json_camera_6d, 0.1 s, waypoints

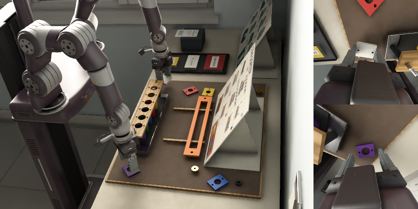R -99 208 1443, 13 79 60, 48 48 -73, 74. L 34 -117 1818, 12 79 60, -50 58 -65, 55. Base. Camera 1071, -12 -79 -60
{"right": {"position": [-0.099, 0.208, 1.443], "rotation": [0.866, -0.383, 0.322, 0.484, 0.480, -0.732], "gripper": 0.074}, "left": {"position": [0.034, -0.117, 1.818], "rotation": [0.858, 0.220, -0.464, -0.498, 0.575, -0.649], "gripper": 0.055}, "base": [0.000, 0.000, 0.000]}

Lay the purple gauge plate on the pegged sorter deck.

{"right": {"position": [-0.098, 0.208, 1.443], "rotation": [0.866, -0.384, 0.321, 0.484, 0.480, -0.732], "gripper": 0.074}, "left": {"position": [0.022, -0.135, 1.794], "rotation": [0.811, 0.273, -0.518, -0.573, 0.551, -0.606], "gripper": 0.045}, "base": [0.000, 0.000, 0.000]}
